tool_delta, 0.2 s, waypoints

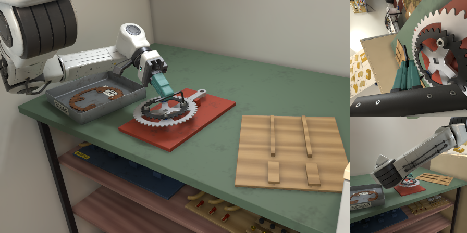R -62 467 976, 46 50 -74, -28 87 41, 5. Base. Camera 575, -4 48 87, 100 9 0

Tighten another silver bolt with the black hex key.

R522493493500480488495 B500500500
